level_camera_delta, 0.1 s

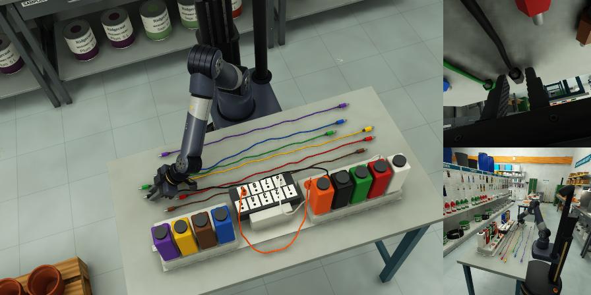R -388 1424 744, -70 71 -11, 17 1 -99, 24. Base. Camera 1443, -8 83 54, 100 10 0

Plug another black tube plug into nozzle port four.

R499502500500500500500
